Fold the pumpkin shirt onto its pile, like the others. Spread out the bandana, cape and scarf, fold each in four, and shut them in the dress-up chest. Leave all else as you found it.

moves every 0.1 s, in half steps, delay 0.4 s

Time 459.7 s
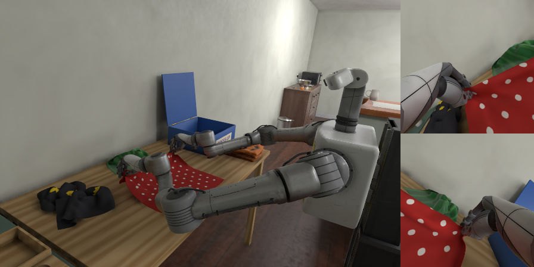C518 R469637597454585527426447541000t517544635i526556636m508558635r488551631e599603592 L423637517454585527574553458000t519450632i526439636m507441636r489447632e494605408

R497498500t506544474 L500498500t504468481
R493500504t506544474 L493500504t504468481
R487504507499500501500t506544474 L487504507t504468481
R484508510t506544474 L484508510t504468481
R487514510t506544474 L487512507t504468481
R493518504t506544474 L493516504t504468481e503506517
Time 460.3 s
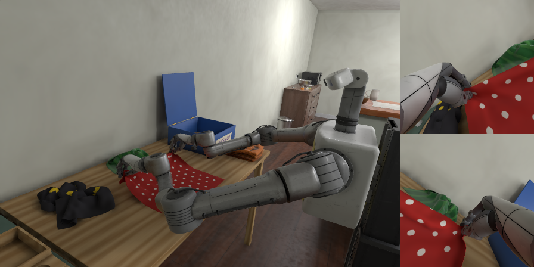C518 R469637597454585527426447542000t517544635i526556636m508558635r488551631e598603591 L423637517454585527574553458000t519450632i526439636m507441636r489447632e494605408

R500522500t506544474 L500522500t504468481
R506526497t506544474e494514492 L504526496t504468481
R507528496497500497500t506544474 L507528496499500499500t504468481
R508526494494500492500t506544474 L508526494496500493500t504468481
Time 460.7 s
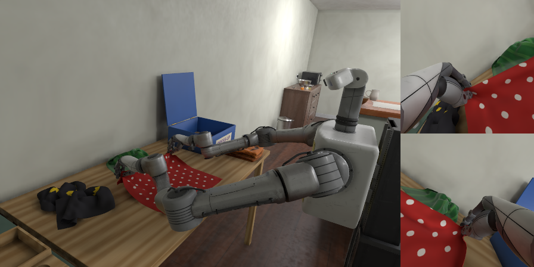C518 R466640599454585526426447542000t517544635i526556636m508558635r488551631e596605589 L420640519454585527574553458000t519450632i526439636m507441636r489447632e494606412

R510522493491500486500t506544474 L510522496493500487500t504468481
R513516493491500483500t506544474 L513516493490500484500t504468481
R513512493491500486500t506544474 L513512493490500484500t504468481
R513510493493500487500t506544474 L513510493493500487500t504468481
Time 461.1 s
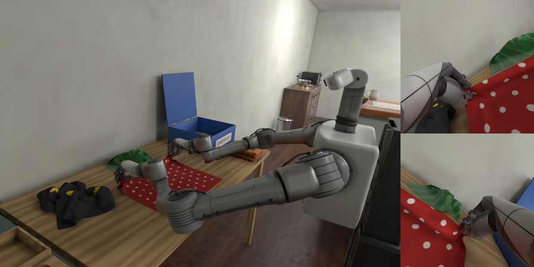C518 R466646599455586525426449543000t517544635i526556636m508558635r488551631e596607588 L420646519455586526574552458000t519450632i526439636m507441636r489447632e495608412

R511506494496500490500t506544474 L511504494494500492500t504468481
Rt506544474 L507500496t504468481
Rt506544474 Lt504468481
Rt506544474 Lt504468481
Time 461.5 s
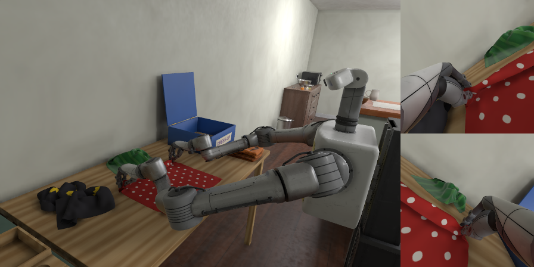C518 R469650597464591520421459546000t517544635i526556636m508558635r488551631e595604589 L423650517465591520579541455000t519449631i527439636m507441636r489447632e494606413

Rt506544474 Lt504468481
Rt506544474 Lt504468481
Rt506544474 Lt504468481
Rt506544474 L500498500t504468481
Rt506544474 Lt504468481
R501498499t506544474 Lt504468481
Rt506544474 L503496500t504468481
Rt506544474 Lt504468481
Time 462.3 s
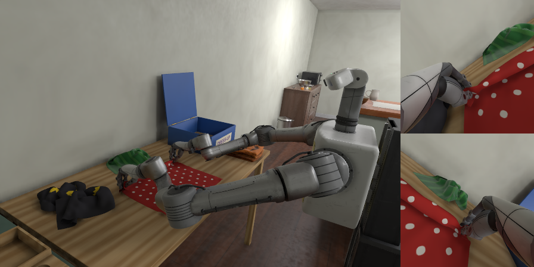C518 R470651597467593519420462546000t517544635i526556636m508558635r488551631e595603589 L424651517467593519580538454000t519449631i527438636m507441636r489447632e493604413

Rt506544474 Lt504468481
Rt506544474 L501498499t504468481
R500498500499500499500t506541477i493476488m498489494r500502501 Lt503471482i494525488m499512493r500499500
Rt502520490i497494497m498501498r500511502 L500498500499500496500t500490494i497510495m500500497r500490501
R499498501497500497500t497489499i499516500m499518501r500522501 L497500500497500494500t496519502i499488499m500483500r500478502
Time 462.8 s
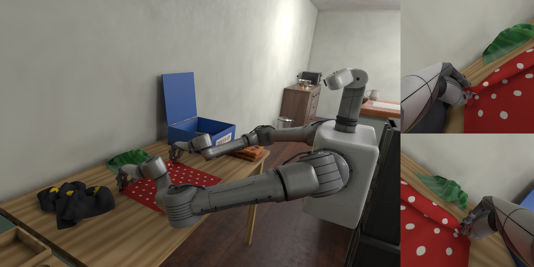C518 R470651597467593519420462546000t517544635i526556636m508558635r488551631e595603589 L424650517467593519580538454000t519449631i527438636m507441636r489447632e493604413

R497500503496500493500t495472500i499527499m499524500r500534501 L494498503496500493500t494534503i498480499m500477500r500467501
R493498504494500492500t495467500i499526498m500522500r500523499 L494498503496500490500t494537503i499475500m500478501r500477499
R493498504496500490500t497480500i499516499 L493498504494500489500i499485500e494476525
R494498506494502489500i500505499 L493500504493500490500t499507500i500495500m500496500e494476531
R492498506494502489500t500499500 L493500504493500490500e496478533
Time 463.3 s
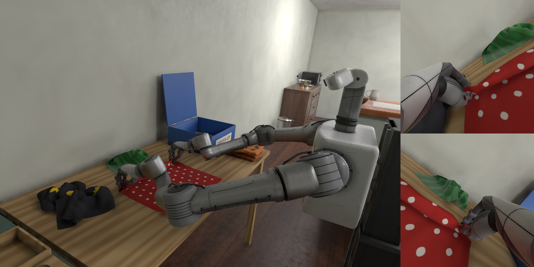C518 R469651597469593517419464547000t518546633i526561637m507564635r488562633e594602589 L423651517469593518581536454000t519451631i526437635m507436635r489437633e493603414

R490498504494500489500i500499500 L493500504494500489500
R490498504494500489500 L492500506496500490500
R492496506494500492500 L492498506494500492500t500499500
R492496506494500492500 L490496504494500492500
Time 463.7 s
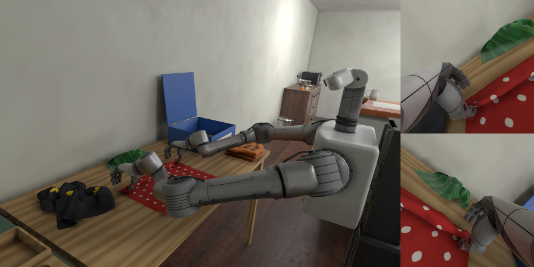C518 R468651598476596514417472548053t513516634i525586635m507585635r488585632e590599588 L422651518476596514583528452054t513485634i525414635m507414636r489414632e492599418

R493496504494500492500 L492494506494500492500t500498500
R493496504497500492500 L493496504496500493500
R494494503499500493500 L494496503497500494500
R496496501497500494500 L496496501497500494500
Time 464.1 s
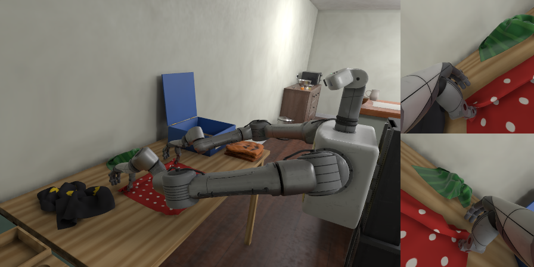C518 R466652599483598509415481549053t513516634i525585635m507586635r488585632e585595586 L420652519484598510585519451055t513486634i525415635m507414636r489414632e491595423

R497496500 L499496501
R500496500499500499500
hold
L501498499500500500500
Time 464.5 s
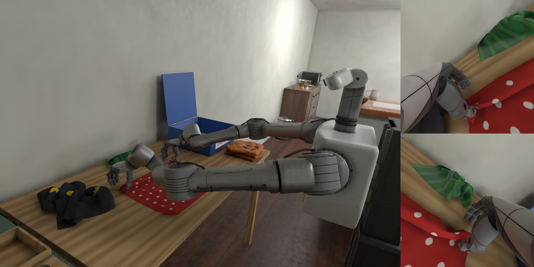C518 R464652601489599506414488550053t513516634i525585635m507586635r488585632e581592583 L418651520490599507586512450053t513484634i525415635m507414636r489414632e491592428

L501498499
hold
R503496500t500498500i500503500m500502500r500503500 L503494500t500501500i500498500m500498500r500498500
R503486500t499495500i500506500m500505500r500506500e493488496 L504484499t499505500i500495500m500495500r500495500
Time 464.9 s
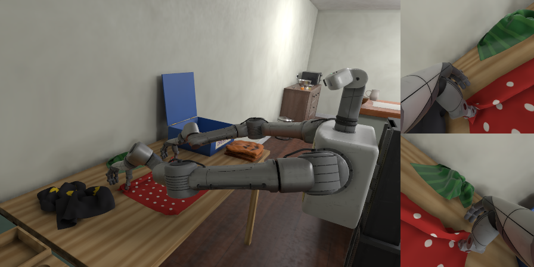C518 R463651601491599505414490550053t513516634i525585635m507586635r488585632e579591582 L418651521491599506586511450053t513484634i525415635m507414636r489414632e492592429

R504472499t499495500i500506500m500505500r500506500 L504470499499500499500t499506500i500494500m500494500r500494500
R506456497501500499500 L504456496
R507446496500500497500 L507448496499500499500t500502500
R510440493499496496500 L511442494497502497500
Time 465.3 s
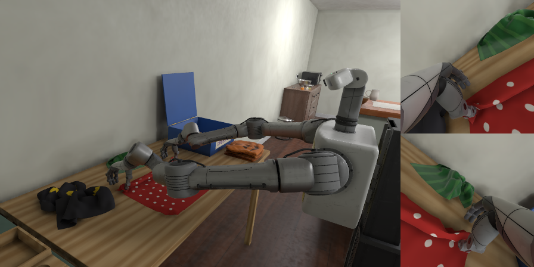C518 R463651601491599505414490550054t513516634i525585635m507586635r488586632e579591582 L417651521491599506586510450054t513484634i525414635m507414636r489414632e492591430

R516436493497494494500 L511436491496504496500e493456501
R523436489497492492500 L521436487493508493500
R528438486496490490500 L527436481494510492500
R534438480496490490500 L534438477494512492500
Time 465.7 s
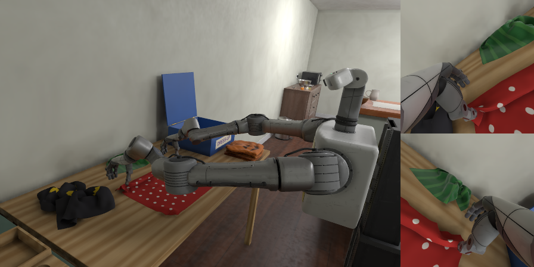C518 R464644601492600505414490550064t512511634i525591635m507591635r488592632e580586584 L418644520492600505586509450065t512490634i525409635m507408636r489408632e491587428

R541440479496490490500e517456517 L538440473494512492500
R547444476496488490500 L542444472494510492500
R549448476494488492500 L544446470493510490500
R548452474493490490500 L544452470493510490500
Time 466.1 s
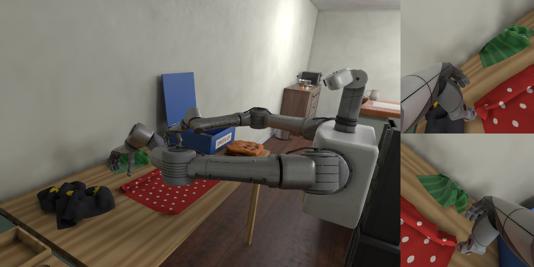C518 R468631598496600503411496545064t512511634i525591635m507591635r488592632e583578587 L422631518496600502584504446065t512490634i525409635m507408636r489408632e489578424

R547456476494490489500 L545456471494512492500e500462475
R548460474496488490500 L547462470494512492500e500470475
R551464474497488492500 L547464467494510492500e501474473
R554468471497490492500 L551466466494510492500
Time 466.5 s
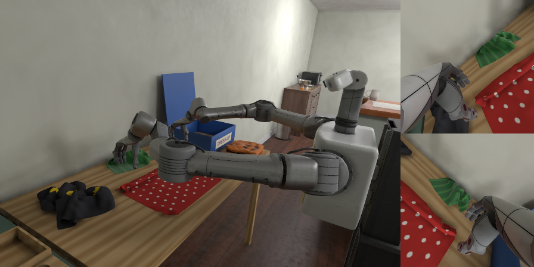C518 R477620594502600500407502538064t512511634i525591635m507591635r488592632e590569592 L430619512502600498580497439065t512490634i525408635m507408636r489408632e488571416

R555470470496490490500 L552470467493512493500
R552472473496490490500 L551474469493512493500
R549478476497490492500 L547478470493510493500
R541484479499492493500 L539484474496506493500
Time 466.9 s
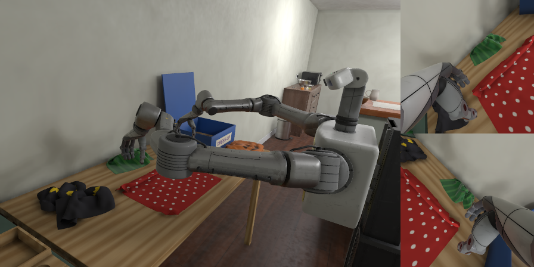C518 R487611589508600498405509530064t512511634i525591635m507591635r488592632e596562596 L440611506506600494574491434065t512490634i525408635m507408636r489408632e488564408

R531490483497494494500 L530490481497504494500
R518494490 L517494489
L507496496499502499500
hold
